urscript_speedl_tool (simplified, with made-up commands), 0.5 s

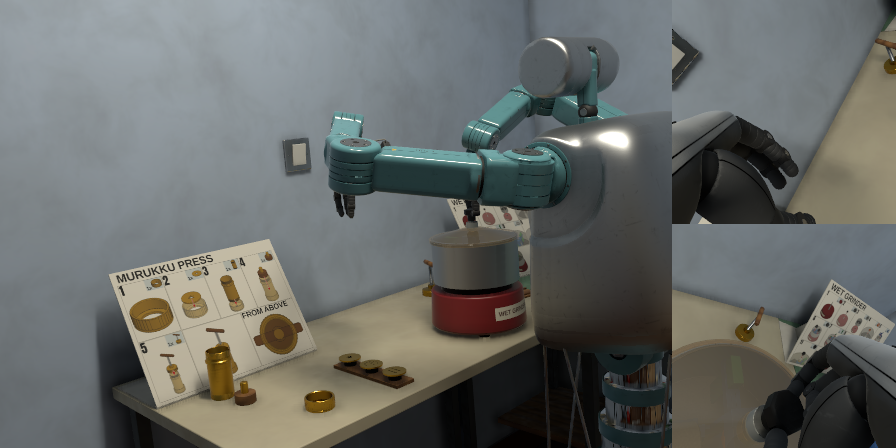R 315 254 1674, -1 100 -1, 5 1 100, 17, tips 16 24 106, 17 68 107, 6 45 63. L 8 201 1615, 0 100 -1, 28 -1 -96, 34, tips 15 -22 125, 24 -72 125, 6 -71 126. Base. Camera 528, -1 14 99, 100 10 0

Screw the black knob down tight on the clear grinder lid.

right: speedl(in_tool([0.000, -0.004, -0.001, 0.00, 0.00, 1.01]), a=5)
right: rq_move(209)
right: set_thumb([-0.002, -0.012, 0.003])
right: set_index([-0.002, 0.016, 0.005])
right: set_middle([0.000, 0.000, 0.000])
left: speedl(in_tool([0.000, 0.000, 0.000, 0.00, 0.00, 0.00]), a=5)
left: rq_move(164)
left: set_thumb([0.000, 0.000, 0.000])
left: set_index([0.000, 0.000, 0.000])
left: set_middle([0.000, 0.000, 0.000])
set_base([0.000, 0.000, 0.000])
